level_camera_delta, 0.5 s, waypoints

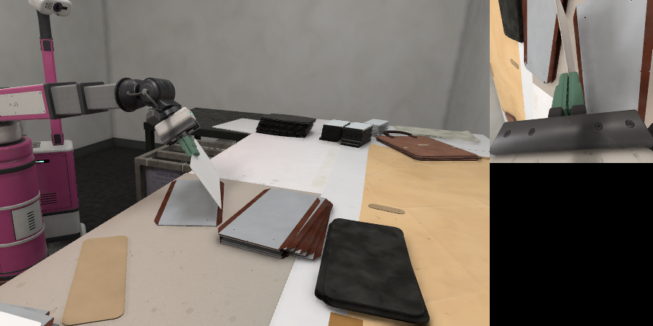R -121 247 875, 54 74 -39, -82 56 -8, 1. Camera 377, 1 29 96, 100 -4 0

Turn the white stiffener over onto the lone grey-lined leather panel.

R494517490500506497499
